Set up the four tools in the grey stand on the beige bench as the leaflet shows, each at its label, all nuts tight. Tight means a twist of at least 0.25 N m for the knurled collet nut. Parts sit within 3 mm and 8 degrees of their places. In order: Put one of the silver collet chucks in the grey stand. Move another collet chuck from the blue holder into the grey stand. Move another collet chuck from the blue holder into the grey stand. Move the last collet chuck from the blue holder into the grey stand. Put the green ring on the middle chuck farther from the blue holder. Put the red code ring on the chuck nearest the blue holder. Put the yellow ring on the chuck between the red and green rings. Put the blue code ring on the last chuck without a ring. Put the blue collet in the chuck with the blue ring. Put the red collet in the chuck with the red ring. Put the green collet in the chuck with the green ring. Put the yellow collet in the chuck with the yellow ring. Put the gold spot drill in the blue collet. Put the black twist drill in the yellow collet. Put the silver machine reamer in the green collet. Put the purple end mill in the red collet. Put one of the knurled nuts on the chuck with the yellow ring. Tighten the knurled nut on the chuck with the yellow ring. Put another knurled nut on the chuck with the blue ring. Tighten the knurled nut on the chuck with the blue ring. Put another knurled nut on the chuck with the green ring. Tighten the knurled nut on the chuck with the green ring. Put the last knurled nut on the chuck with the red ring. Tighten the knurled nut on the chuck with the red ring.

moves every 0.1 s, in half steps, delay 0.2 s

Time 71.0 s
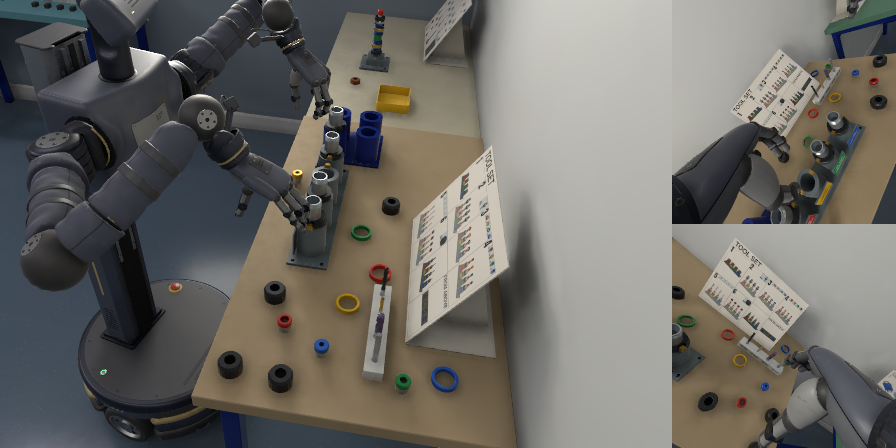C541 R491663440500600500599500489096t515488623i521606624m504606625r487607622l472604602e412655398 L503663542500600500419500559046t515484624i524423625m506422625r490460566l479461559e472628637

R495494507 L493496508 B500500546
B500500555
B500500563
R503502501 L503502501 B500500569
R499500503500498500500 B500500574
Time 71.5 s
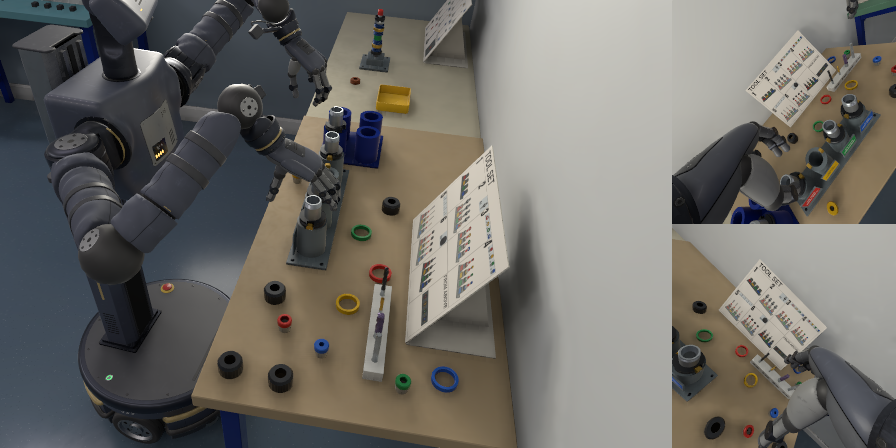C541 R506663461500600500600500507096t515488623i521606624m504606625r487607622l472604602e437655405 L500663564500600500410500543046t515484624i524423625m506422625r490460566l479461559e452628650

R497498504 B500500576
B500500576
B500500573
B500500569
B500500563
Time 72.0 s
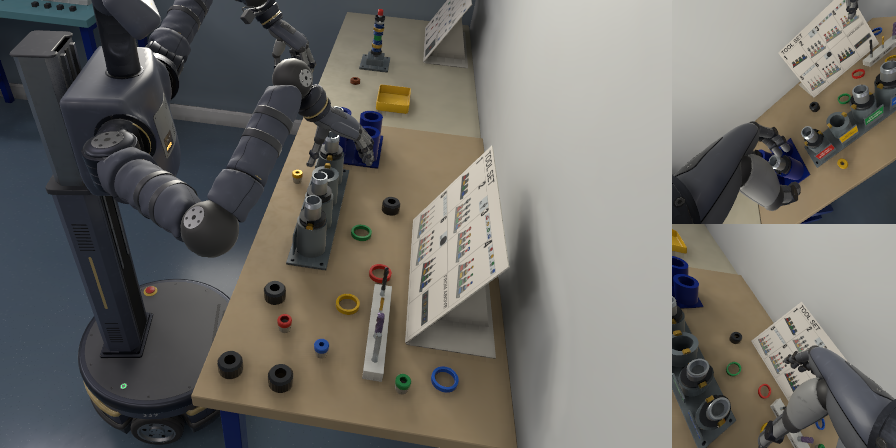C541 R521663498500600500593500536096t515488623i521606624m504606625r487607622l472604602e471655425 L487663595500600500401500516046t515484624i524423625m506422625r490460566l479461559e416628664

B500500555
B500500545
R501500497 L501500497 B500500535
R500500496 B500500523
R500500496 B500500510
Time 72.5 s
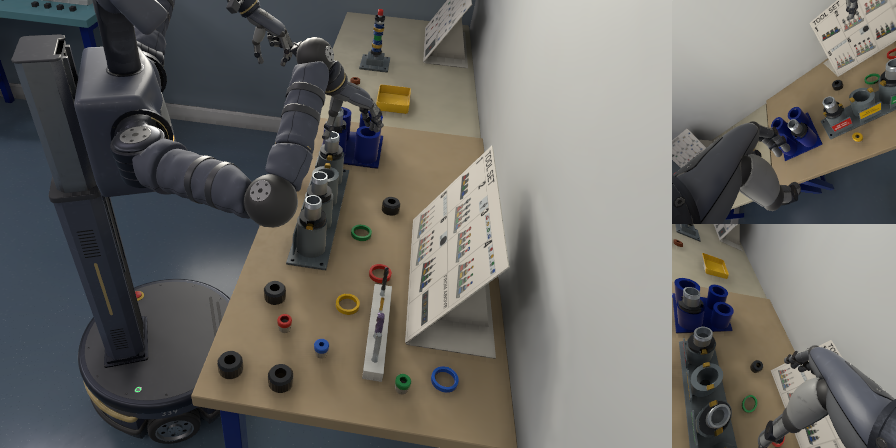C541 R526663525500600500585500553096t515488623i521606624m504606625r487607622l472604602e491655443 L473663613500600500400500497046t515484624i524423625m506422625r490460566l479461559e390628667

R500500496500502500500 L503500496
hold
hold
hold
hold
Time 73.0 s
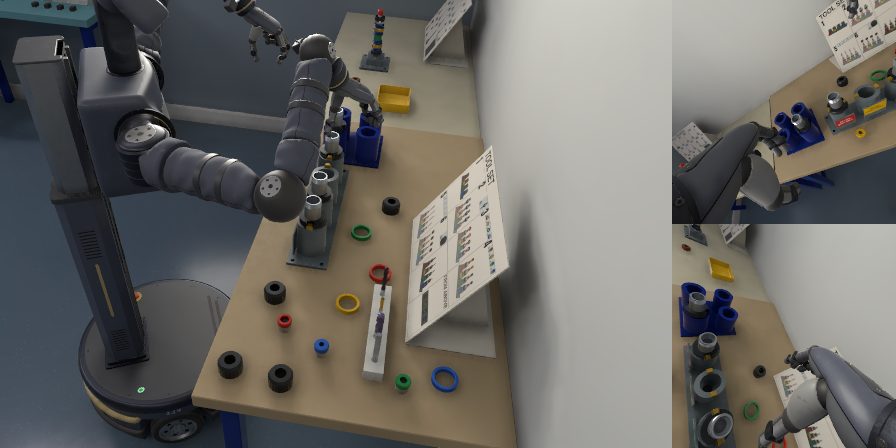C541 R526663526500600500584500554096t515488623i521606624m504606625r487607622l472604602e492655445 L472663614500600500400500495046t515484624i524423625m506422625r490460566l479461559e388628667

hold
Ri501500500r500495501
Rm501500500r500472499l501485506
Ri502500500m502500500r501440477l505454502
Rr502442452l507437477
Rr505467448l506453454
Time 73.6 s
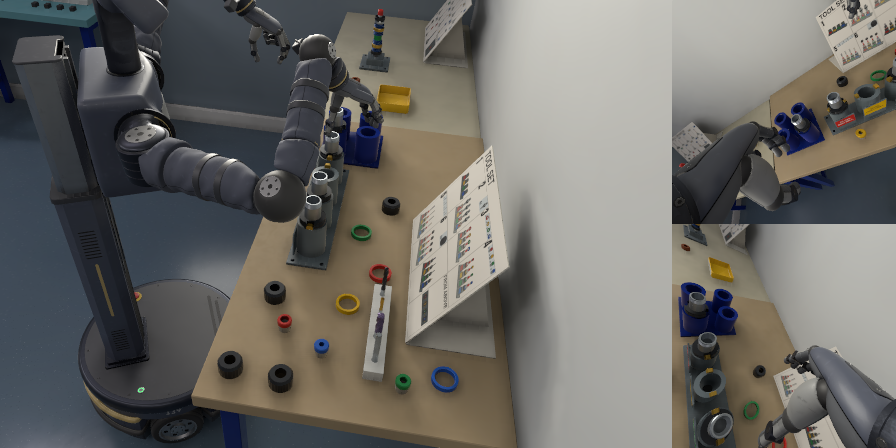C541 R526663526500600500584500554096t515488623i522606624m505606625r487587622l473595607e492655445 L472663614500600500400500495046t515484624i524423625m506422625r490460566l479461559e389628667

Rr503493469l504482458
Rr500499492
Rr500500498l501500496
R499504512t500506501i501490501m500493500r499500497l500501498 L497500511
R497512542500496500500t500512501i501485501m500488500l500501498 L487500536
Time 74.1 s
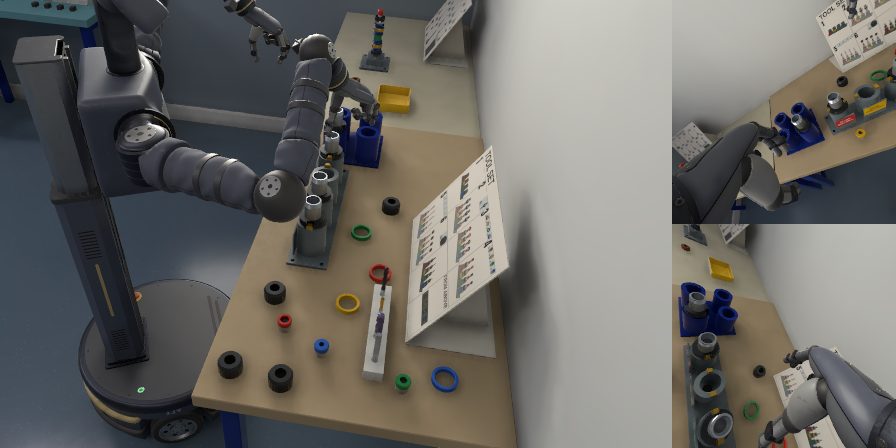C541 R526663526500600500584500554096t515488623i523606624m506606625r491540569l478539562e492655445 L472663614500600500400500495046t515484624i524423625m506422625r490460566l479461559e389628667

R496520570500494500500t500512501i500486500m500488500l500501498 L479498563
R494526589500492500500t500513500i500489500m500488500 L472498585
R493530596500492500500t500512500i500488500m500488500 L471500587
R495530595500492500500t500513500i500494500m500488500 L474500572
R494528593500492500500t500505500i500495500m500494500 L481500550
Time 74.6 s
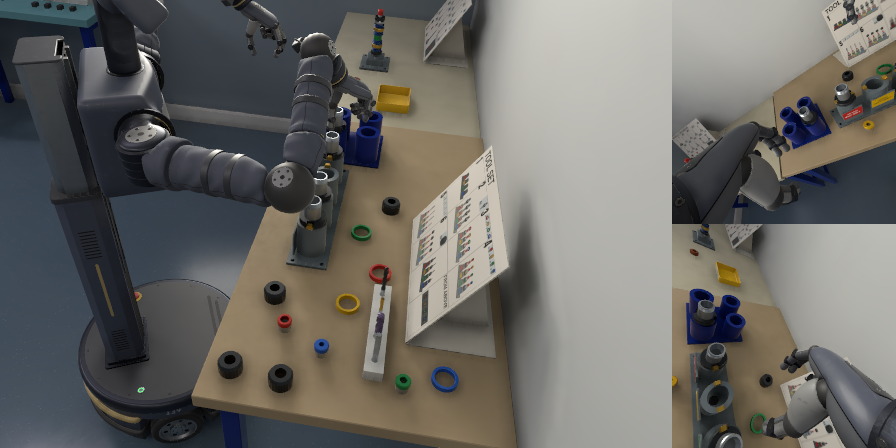C541 R525668542500600500581500558070t515504624i524587625m506590625r490540566l479539560e499656458 L467663629500600500400500495046t515484624i524423625m506422625r490460566l479461559e377640671

R493528591502492499500t500504500i500497500m501495500e516500570 L492500524
R493530591502492499500t500503500m501496500
R496528592502492499500t500507500i500497500l500500499
R494528593500492500500t500501500i500499500l501500500
R494528593500492500500t500501500
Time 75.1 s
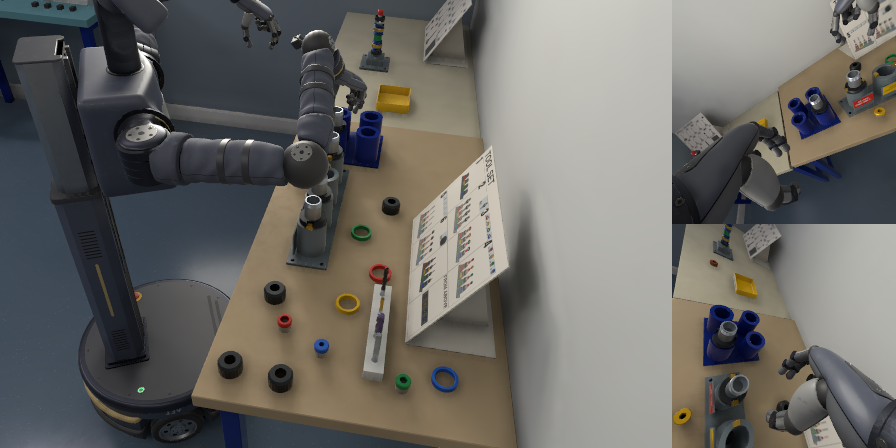C541 R524677571500600500576501565048t515515624i524578625m507579625r490540566l479539559e503657479 L464663638500600500400500495046t515484624i524423625m506422625r490460566l479461559e374645672

R494528593502492499500t500499500
R494528593501492497500
R494528593501492497500e488502581
R494528593502490499500e483502581
R495532581502492499500e482510570
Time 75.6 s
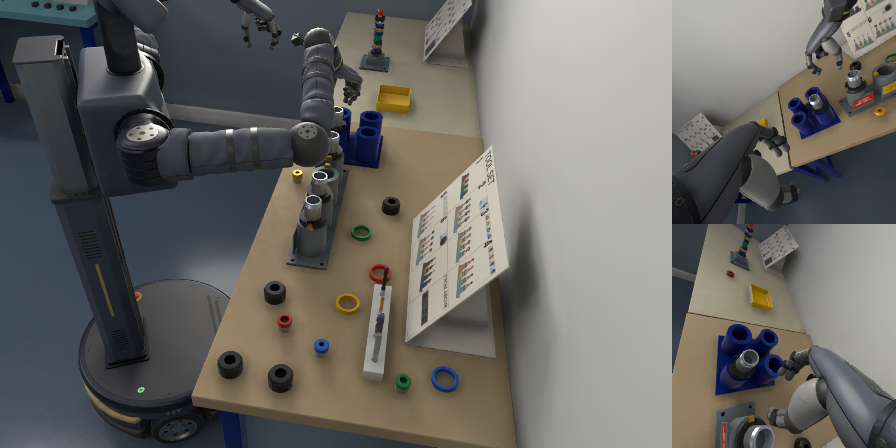C541 R522684594500600499571501570047t515516624i524578625m507578625r490540566l479539560e502659502 L464663638500600500400500495046t515484624i524423625m506422625r490460566l479461559e374645672

R497538556502494499500e487516545
R499536528502496499500
R500520509
hold
hold
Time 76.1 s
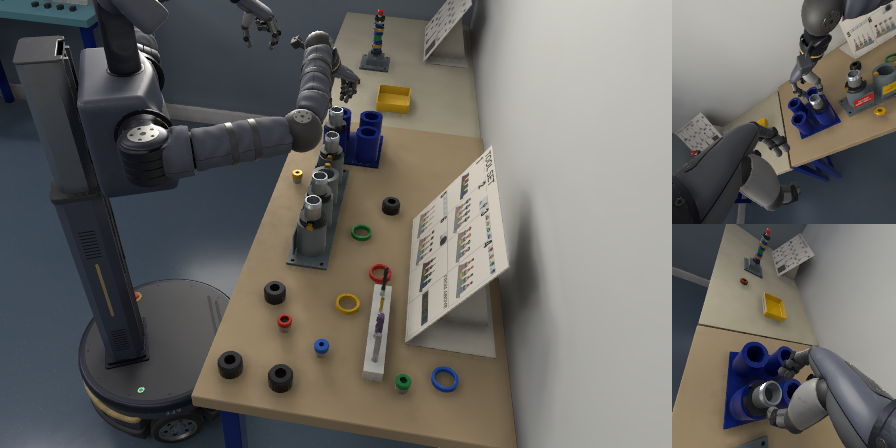C541 R521693610500600499567501574047t515516624i524578625m507578625r490540566l479539560e499662513 L464663638500600500400500495046t515484624i524423625m506422625r490460566l479461559e374645672

hold
hold
R501518497
R501536497
R501542497
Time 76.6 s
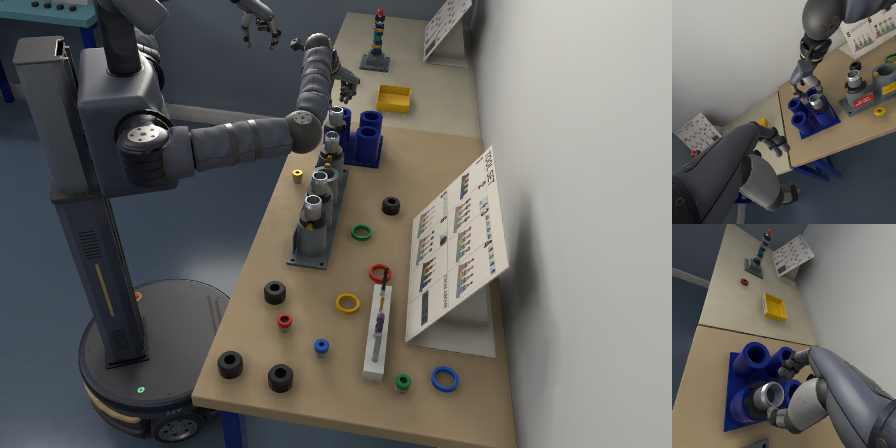C541 R521694610500600500567500574047t515516624i524578625m507578625r490540566l479539560e499663513 L464663638500600500400500495046t515484624i524423625m506422625r490460566l479461559e374645672

R500536500
R499522498
R499508498
hold
R500500500
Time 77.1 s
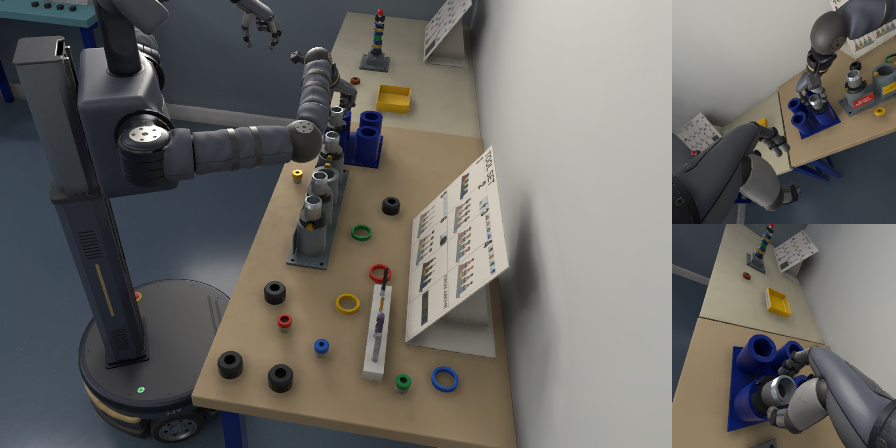C541 R521702610500600500567500574047t515516624i524578625m507578625r490540566l479539560e499668512 L464663638500600500400500495046t515484624i524423625m506422625r490460566l479461559e374645672

Rt500504500i500496500m500496500
R500500500t500505500i500495500m500495500
Rt500505500i500495500m500495500
R500502500t500504500i500495500m500495500
R500504500t500504500i500495500m500495500
R500502500t500504500i500495500m500499500
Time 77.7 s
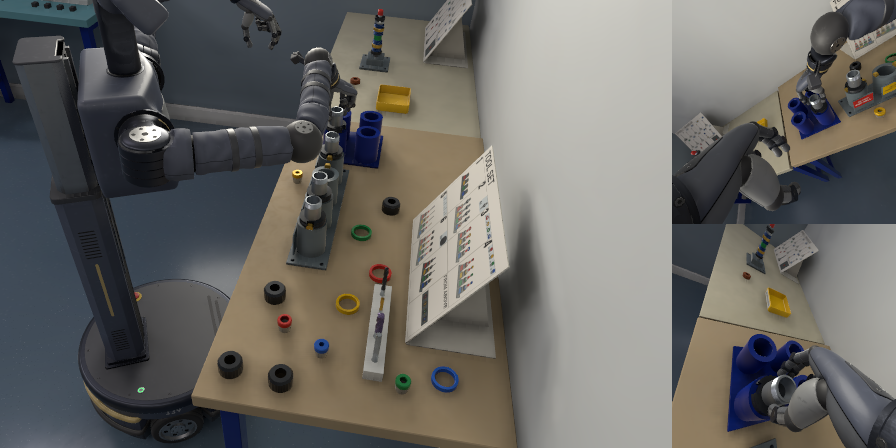C541 R522702610500600500567500574037t515521624i524572625m507573625r490540566l479539560e499668512 L464663638500600500400500495046t515484624i524423625m506422625r490460566l479461559e374645672

R499498498t500506499i499497499m499497499
Rt501521494i499490497m499490496r500501498l500500498
R499498498t503533488i498484495m499483493r500500497
R500496500t502526492i498487497m500486495l501500497
R500494500t502526492i498485496m500485495r500500497
R500490500t503530490i498484496m500483495r500500497l501500497
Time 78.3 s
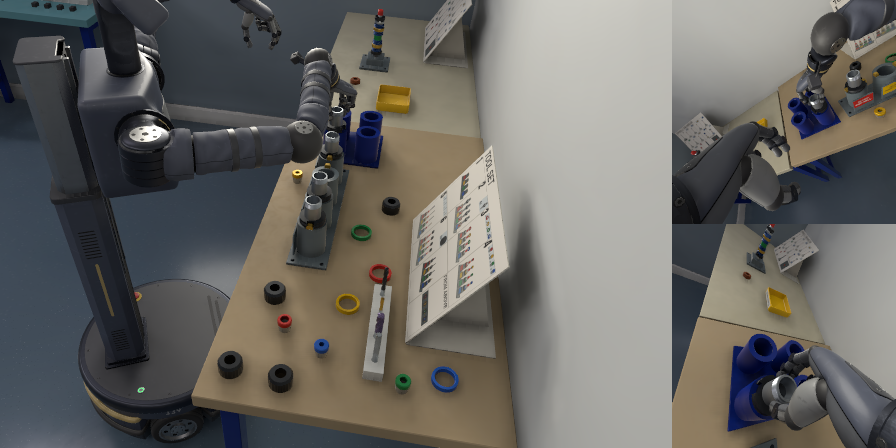C541 R521703610500600500567500574031t515524624i524570625m506571625r490540563l479539557e499668512 L464663638500600500400500495046t515484624i524423625m506422625r490460566l479461559e374645672

R500484500t503534487i498482495m499482493
R499462498500506500500t504538485i498481494m499480492r500500497l500500498
R499436498502514499500l500500498
R497406499502518499500r500501497l500500498
R496386497500520500500l500501498e489428522
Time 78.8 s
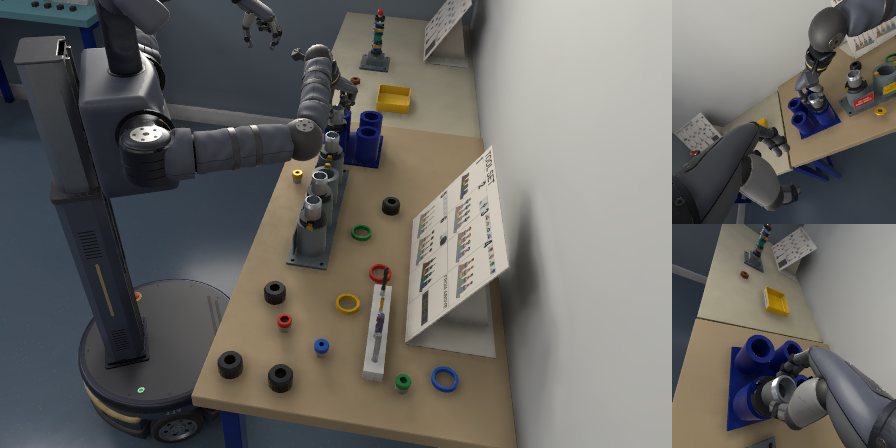C541 R522697610500600500571501571031t516524624i525569625m506570626r490540559l479539554e499665513 L464664638500600500400500495046t515484624i524423625m506422625r490460566l479461559e374645672

R495380496501522497500e486426516
R496388484501522497500e487436509
R492408459500526500500r500501499l500501499e494448492
R493424434500530500500e503456467
R491446412500528500500e513472446
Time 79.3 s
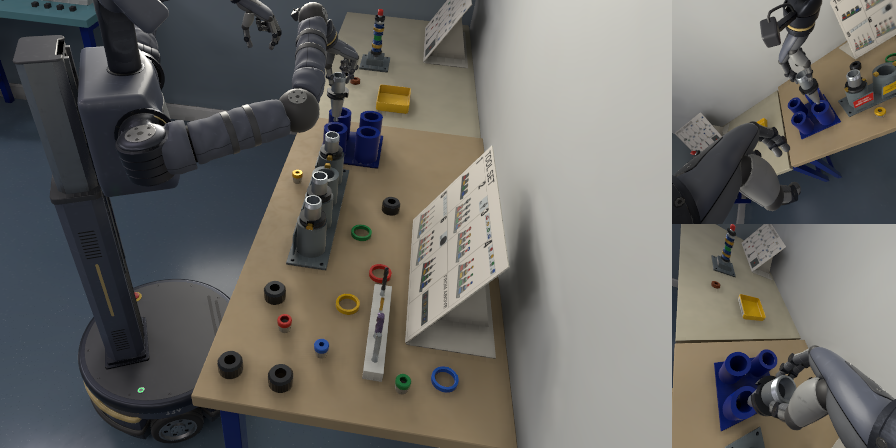C541 R521670606500600500584500554031t516524624i525569625m507570626r490541557l478541552e496648515 L464664638500600500400500495046t515484624i524423625m506422625r490460566l479461559e374645672

R489460400500528500500r499501499l500501499e515476429
R487470396498528501500e510466420
R488472398498528501500e505462419
R486472399498528501500e496454414
R485474397498528501500e485440411
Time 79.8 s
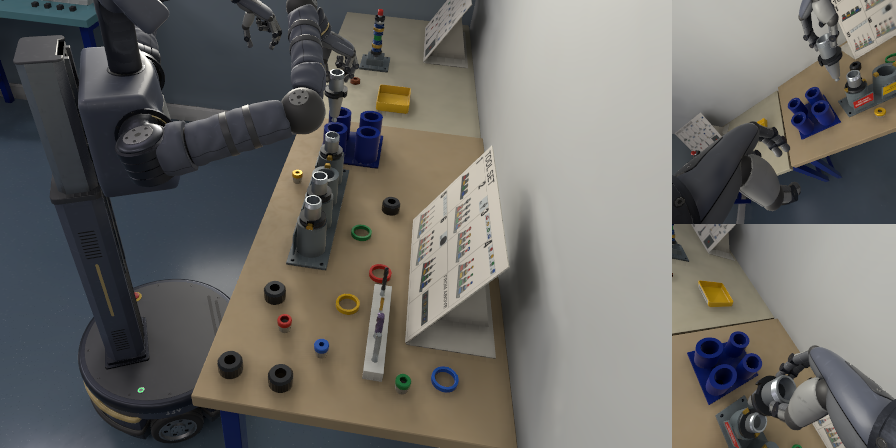C541 R518661580500600501595500530031t516524624i525569625m507570626r490542556l478542551e499640496 L464663638500600500400500495046t515484624i524423625m506422625r490460566l479461559e374645672

R487482401498530501500e477438413
R490496406498532501500e474448423
R490526420498532501500e480472436
R491552435498532501500e489488452
R494578458498528501500e496500475
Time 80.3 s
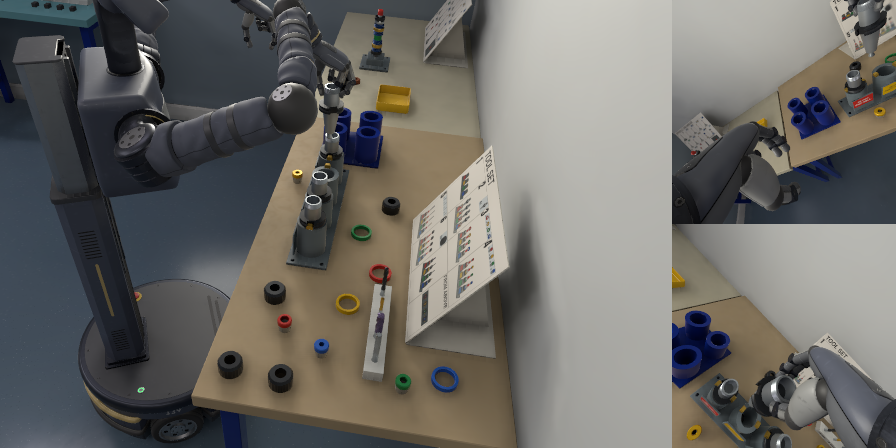C541 R515661555500600500600500502031t516524624i525569625m507570626r490542556l478542550e495628475 L464663637500600500400500495046t515484624i524423625m506422625r490460566l479461559e374645672

R499590480500526500500e507516496
R497596495500524500500e516530514
R497590499498522501500e518534522
R497578499498518501500e516532523
R497560499500514500500e512526519
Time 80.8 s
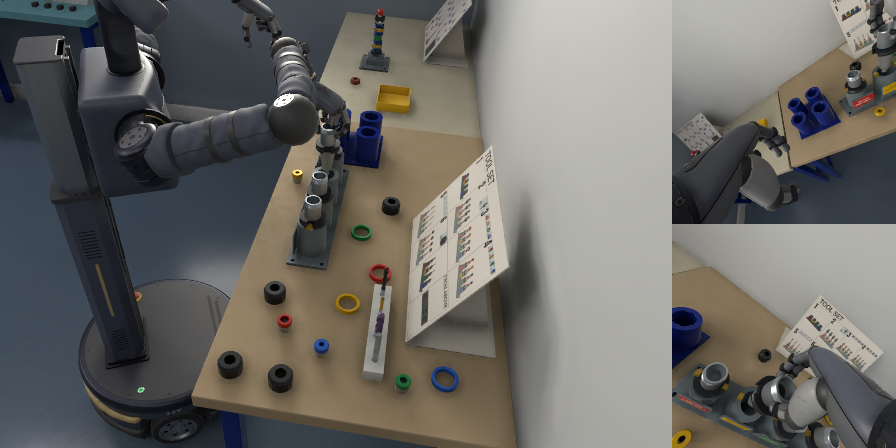C541 R515690549500600500597500476031t516524624i525569625m507570626r490542556l478542550e497634474 L464664638500600500400500495046t515484624i524423625m506422625r490460566l479461559e374645672

R497528499e506514511
R497502499500502500500e500502504
Re498496501
hold
hold
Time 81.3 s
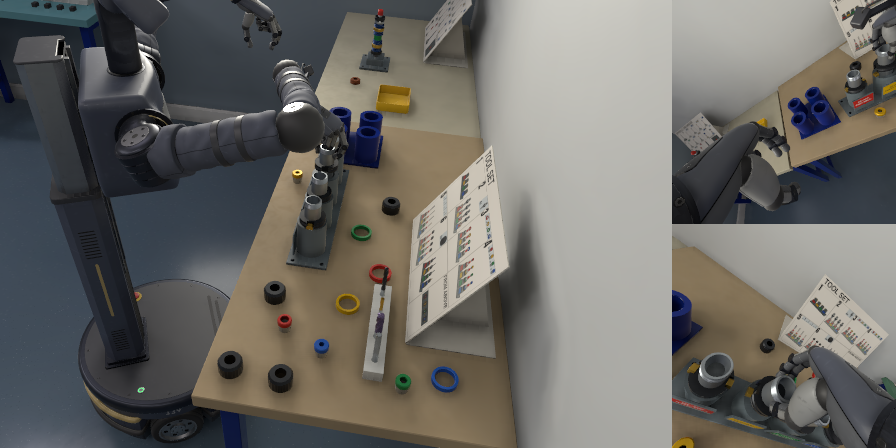C541 R515696549500600500596500471031t516524624i525569625m507570626r490542556l478542550e499638477 L464663638500600500400500495046t515484624i524423625m506422625r490460566l479461559e374645672

hold
hold
R497490499
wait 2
R497490499
hold
R497494499
R497500499501502497500
R497504499t504538484i496481493r500501500
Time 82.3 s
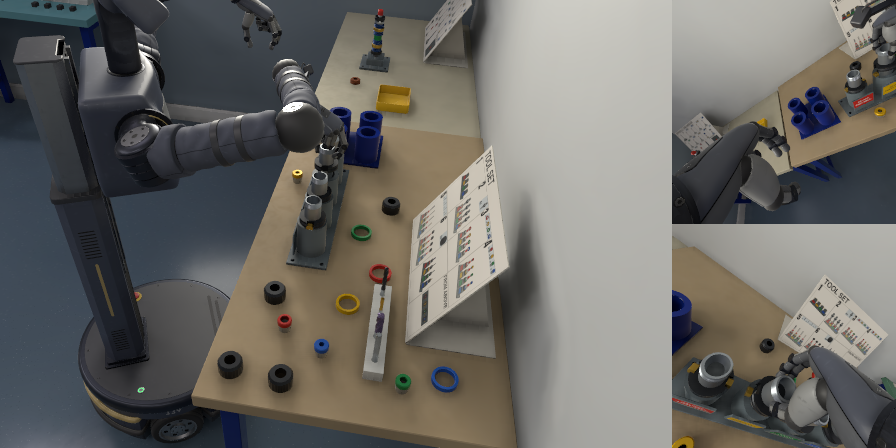C541 R515696549500600500596500471031t516524624i525569625m507570626r490542556l478542550e499638477 L464663638500600500400500495046t515484624i524423625m506422625r490460566l479461559e374645672

R496504500
R497504499
R497504499
R498506501
R498506501
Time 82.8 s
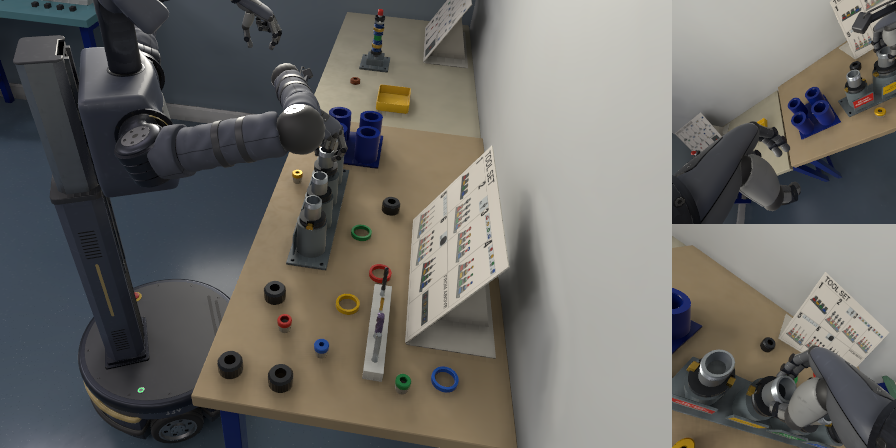C541 R514699549500600500595500470031t516524624i523569625m506570626r490543556l478542550e499640477 L464663638500600500400500495046t515484624i524423625m506422625r490460566l479461559e374645672

R497502499
R497496499
hold
hold
R497498499t502520495i499490498m500490497
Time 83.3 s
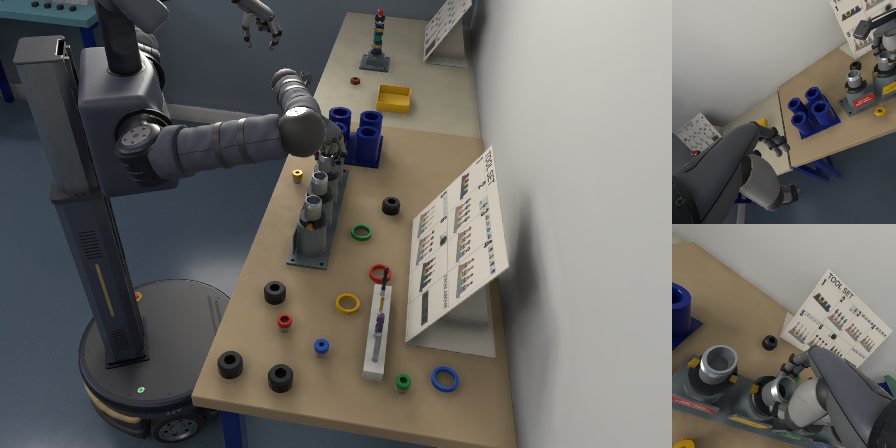C541 R514702549500600500595500470031t516524624i523569625m506570626r490543556l478542550e500641477 L464663638500600500400500495046t515484624i524423625m506422625r490460566l479461559e374645672

R497496499t499500500i500499500m500499500
R497492499t500499500i500501500m500501500
R498488501t500498500i500502500m500502500
R497470499498508501500t500497499i500504499m500503499e494478505
R501448497499516503500t500492499i500508500m500507499r500499502l500499501e485454510
